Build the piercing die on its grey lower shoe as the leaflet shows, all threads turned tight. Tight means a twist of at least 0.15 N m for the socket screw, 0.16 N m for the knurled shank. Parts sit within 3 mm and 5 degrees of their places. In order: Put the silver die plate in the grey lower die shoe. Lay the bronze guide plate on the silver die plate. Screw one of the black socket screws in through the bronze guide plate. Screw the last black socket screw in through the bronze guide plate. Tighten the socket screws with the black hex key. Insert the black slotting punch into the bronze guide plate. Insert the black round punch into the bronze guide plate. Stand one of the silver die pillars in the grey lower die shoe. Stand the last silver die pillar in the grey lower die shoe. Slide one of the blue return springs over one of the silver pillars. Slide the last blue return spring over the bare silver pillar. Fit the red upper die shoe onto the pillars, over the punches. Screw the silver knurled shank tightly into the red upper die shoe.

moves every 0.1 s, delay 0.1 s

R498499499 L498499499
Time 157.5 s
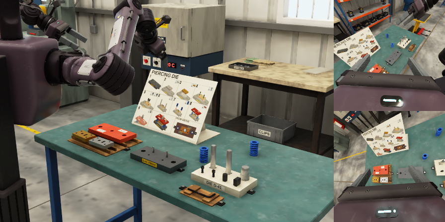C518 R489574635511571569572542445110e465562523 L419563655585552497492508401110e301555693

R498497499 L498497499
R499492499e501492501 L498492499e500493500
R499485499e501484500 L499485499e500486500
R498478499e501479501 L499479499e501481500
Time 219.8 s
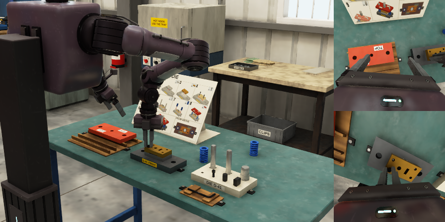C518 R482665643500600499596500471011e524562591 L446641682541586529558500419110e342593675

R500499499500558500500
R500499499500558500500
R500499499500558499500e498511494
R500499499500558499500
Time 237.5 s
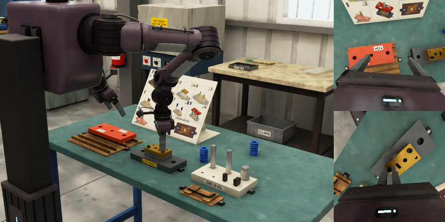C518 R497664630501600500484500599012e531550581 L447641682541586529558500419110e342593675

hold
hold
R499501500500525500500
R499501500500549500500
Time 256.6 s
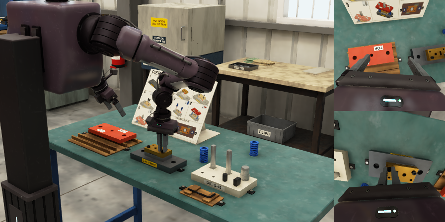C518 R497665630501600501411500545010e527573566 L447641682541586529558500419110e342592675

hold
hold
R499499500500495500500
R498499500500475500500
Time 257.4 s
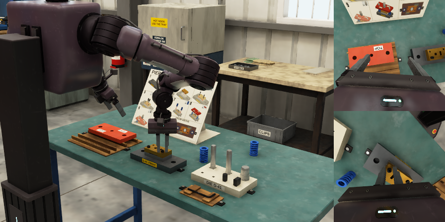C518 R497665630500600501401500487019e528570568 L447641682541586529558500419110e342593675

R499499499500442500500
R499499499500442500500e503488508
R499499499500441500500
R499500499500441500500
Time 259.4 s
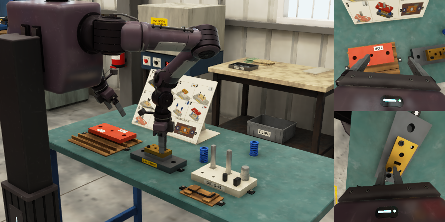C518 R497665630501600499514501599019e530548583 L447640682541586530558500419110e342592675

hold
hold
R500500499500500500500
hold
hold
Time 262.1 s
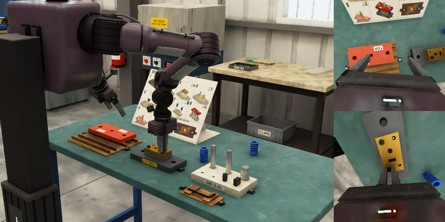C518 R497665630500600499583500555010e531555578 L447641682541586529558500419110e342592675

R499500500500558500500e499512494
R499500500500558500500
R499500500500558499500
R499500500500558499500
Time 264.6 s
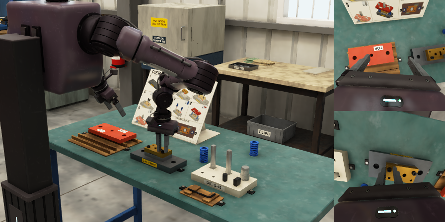C518 R497665630500600501410500544020e527574566 L447641682541586529558500419110e342593675

R499499499500475500500
R499499499500454500500
R500500500500444500500e504489507
R500500500500442500500
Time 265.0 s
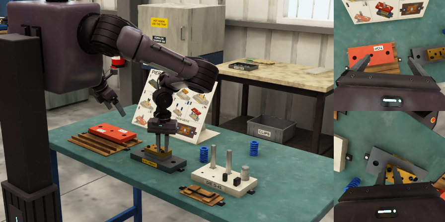C518 R497665630500600500400500509019e527573567 L447641682541586530558500419110e342593675

R499499499501442500500
R498499499501441500500
R499499499500441500500e503489508
R500499499500442500500
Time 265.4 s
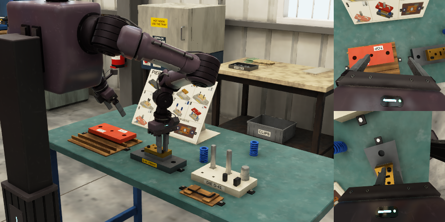C518 R497665630499600501430500428019e529569569 L447641682541586529558500419110e342592675

R500499499500442500500
R499499499500442500500
R500499499501442500500e502488509
R500500499501442500500
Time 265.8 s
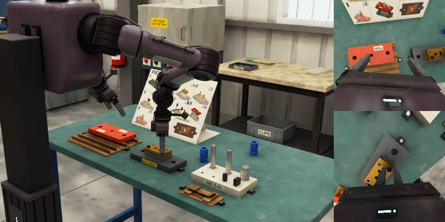C518 R497665630499600500511500401019e530564572 L447641682541586529558500419110e342592675

R499500499500442500500
R499499499500442500500
R500499499500442500500e501486510
R500499499500442500500
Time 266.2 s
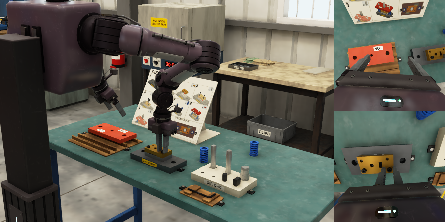C518 R497665630499600499584500446019e531559575 L447641682541586529558500419110e342593675

R499499499500442500500
R500500499501442500500
R500499499501442500500e499486510
R500499499500441500500
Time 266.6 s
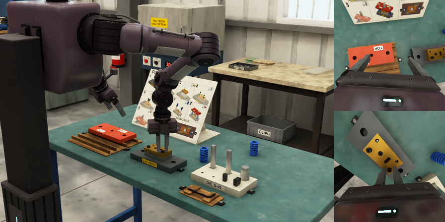C518 R497665630500600499595500531019e531554579 L447641682541586529558500419110e342593675

R500499499500441500500
R499499499500442500500e499494505
R499499500500442500500
R500500499500446500500
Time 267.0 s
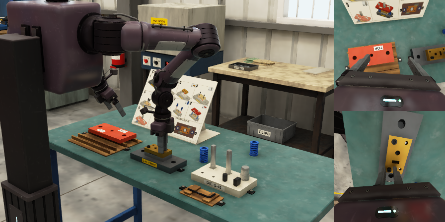C518 R497665630501600500536500593019e530548583 L447641682541586529558500419110e342593675

R500500499500467500500
R499499499500489500500
R499499499500498500500
hold
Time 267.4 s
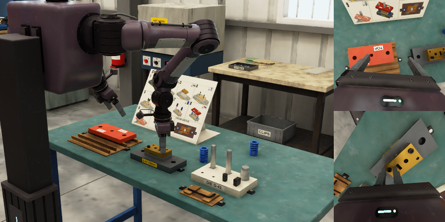C518 R497665630501600500484500599019e529545586 L447641682541586529558500419110e342593675

hold
R500500499500501500480
hold
hold
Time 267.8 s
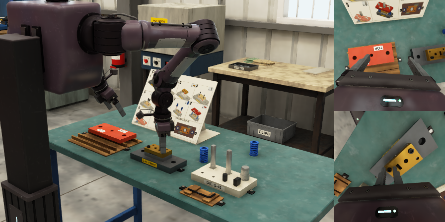C518 R497665630501600500484500599019e529545586 L447641682541586529558500419110e342593675

hold
hold
hold
R499499499500504500500
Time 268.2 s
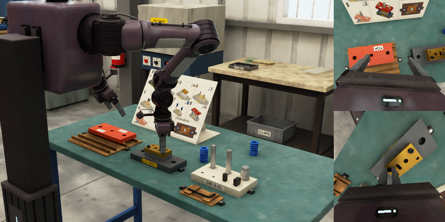C518 R497665630501600500485500599011e529545586 L447641682541586529558500419110e342593675

R499499499500524500500
R499499499500546500500
R499499499500556500500
R499499499500558500500
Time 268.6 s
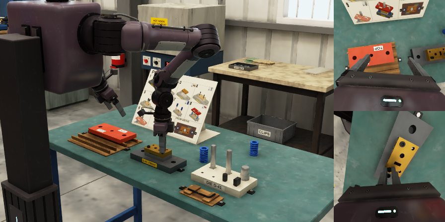C518 R497665630501600499531500595011e530548583 L447641682541586529558500419110e342593675

R499499499500558500500
R499499500500558500500
R499499500500559500500
R499499500500559500500e500510493
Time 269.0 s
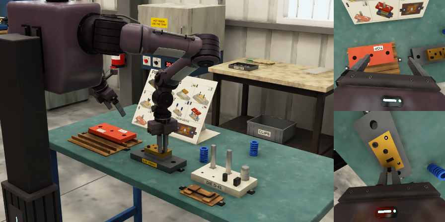C518 R497665630500600499593500536011e531555579 L447640682541586529558500419110e342593675

R499499500500558500500
R499499500500558500500
R499499500500558499500
R499499500500558499500
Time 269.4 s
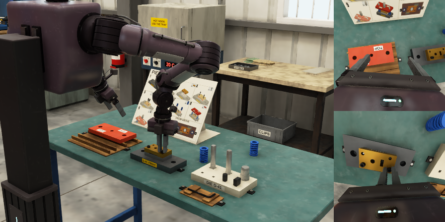C518 R497665630499600499586500450011e530560575 L447641682541586529558500419110e342593675

R499499500500558500500
R499499500500558500500e499507495
R500499500500558499500
R500499500500558499500
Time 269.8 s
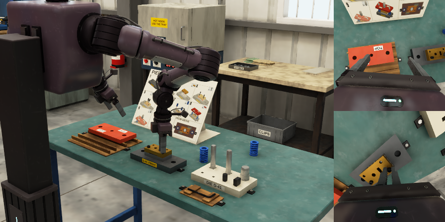C518 R497665630499600500516500401011e530565571 L447641682541586529558500419110e342593675

R500499500500558500500
R500499500500558500500
R500499500500559500500
R499499500500559499500e497508497
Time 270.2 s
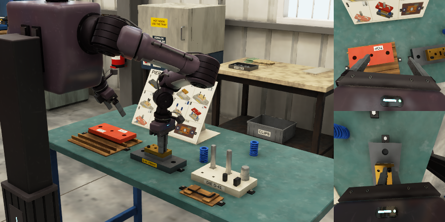C518 R497665630499600500434500425012e528570568 L447640682541586530558500419110e342593675

R499499500500559499500
R499500500500559500500
R500500499500558500500e497508497
R500500499500554500500e501499502
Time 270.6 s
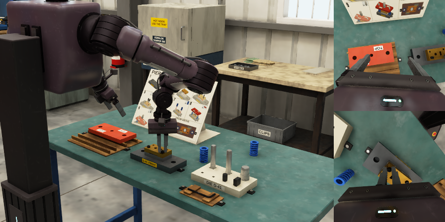C518 R497665631500600500400500504011e527574567 L447641682541586529558500419110e342592675

R500500499500535500500
hold
hold
hold
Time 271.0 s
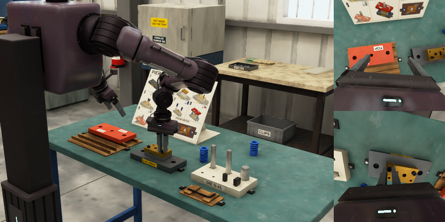C518 R497665630500600500410500543012e527574567 L447641682541586530558500419110e342593675

R499500499500501500510
R499500499500501500507
hold
hold
R500494498500499499500e503493501
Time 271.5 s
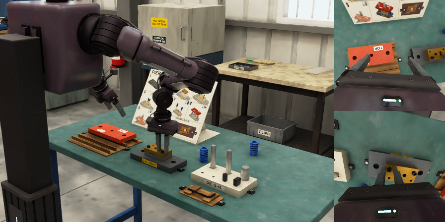C518 R497665630500600500410500544022e527574567 L447641682541586529558500419110e342593675

R501483496501497499500e505487501
R505477485501493497500
R512478467501486495500
R518484454501480493500
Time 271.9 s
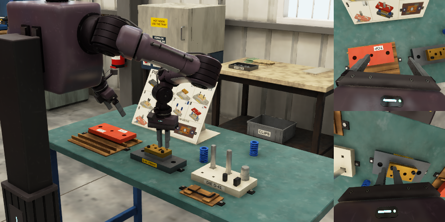C518 R500657624505600502406504533019e530567560 L447641682541586529558500419110e342593675

R521493448502476491500
R520500448502473490500
R519503451502472489500
R518504454502472490500
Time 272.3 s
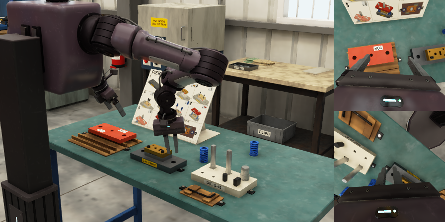C518 R508656604516598508401516500019e530561541 L447640682541586530558500419110e342593675

R516505458502474491500
R515504460502475491500
R516505461502476490500
R517506460502476491500
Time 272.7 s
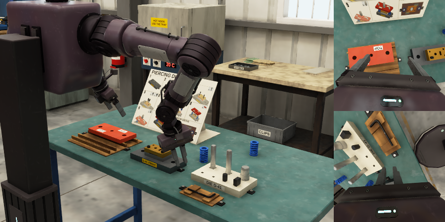C518 R515658585524595518412529464019e521548515 L447640682541586530558500419110e342593675

R518508459502476491500
R520512459502478491500
R520515464502481492500e492493493
R516517477502487495500
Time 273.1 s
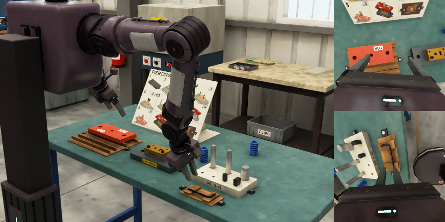C518 R524663567528591529433540438019e513536505 L447640682541586530558500419110e342593675

R510514491501492497500
R503508498
hold
hold
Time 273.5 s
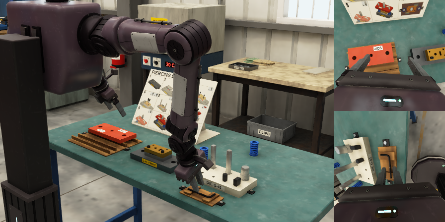C518 R528668563528590533441544432019e513538505 L447641682541586530558500419110e342593675

hold
hold
R500509503500500500494
R502518506500501499500
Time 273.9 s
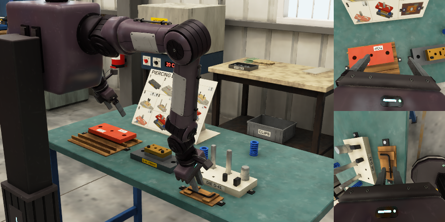C518 R528668563529590533441544432019e513538505 L447640682541586530558500419110e342593675

R504520507
R504516506
R502509504
hold
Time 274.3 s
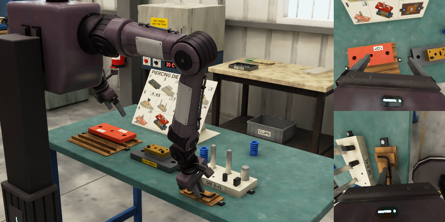C518 R530677566529590533441544433013e518545510 L447641682541586530558500419110e342593675

hold
hold
hold
hold
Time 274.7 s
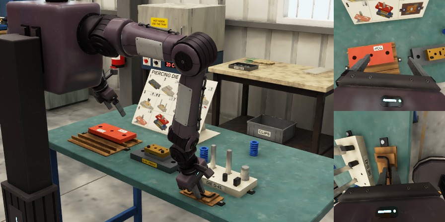C518 R530677566529590533441544433013e518546510 L447641682541586530558500419110e342593675

hold
hold
R498499500
hold
hold
hold
R499499500500500500487
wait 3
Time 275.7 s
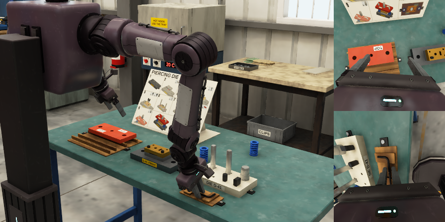C518 R530677566529590533441544433013e518546510 L447641682541586530558500419110e342593675

hold
hold
R498493500500500501500
R498481500500501503500
R495468507502506509500
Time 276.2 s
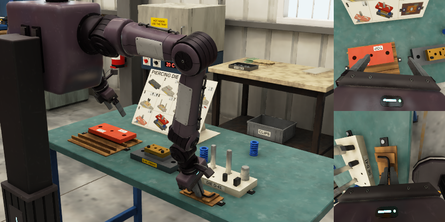C518 R530675566528590533440543433005e516543508 L447641682541586530558500419110e342593675

R489457519503512518500
R484456531504517526500
R479462542505521533500
R477471549505523536500
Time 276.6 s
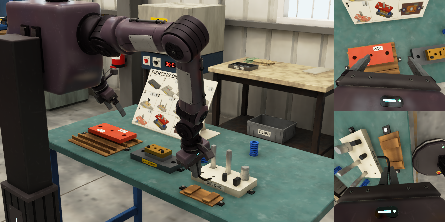C518 R526659574511593534421529446005e511535503 L447640681541586530558500419110e342593675

R477477551505524537500
R477481552506524538500
R477483553506524538500
R477484554506524537500
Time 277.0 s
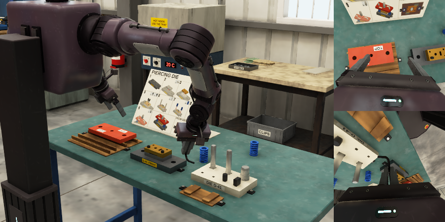C518 R516649596473586544404481479005e517541509 L447641682541586530558500419110e342593675

R477485556506524537500
R478489558506523535500
R479495559505521531500e513527529
R483503549504517525500e510527528
